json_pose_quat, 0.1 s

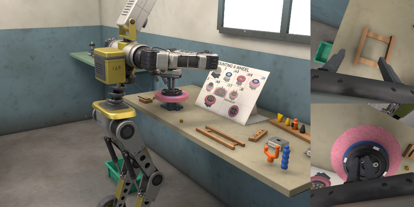R 297 -39 120, 1 0 -100, -57 82 -1, 12. L 417 253 94, 50 5 -87, 9 -100 0, 82. Base. Camera -749 -1562 619, 50 81 -30, 85 -52 0
{"right": {"position": [0.297, -0.039, 0.120], "rotation": [0.003, -0.297, 0.955, -0.003], "gripper": 0.012}, "left": {"position": [0.417, 0.253, 0.094], "rotation": [0.014, -0.965, -0.044, -0.258], "gripper": 0.082}, "base": [0.000, 0.000, 0.000]}

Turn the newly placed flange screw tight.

{"right": {"position": [0.296, -0.039, 0.120], "rotation": [0.001, -0.039, 0.999, -0.002], "gripper": 0.000}, "left": {"position": [0.417, 0.253, 0.095]}}
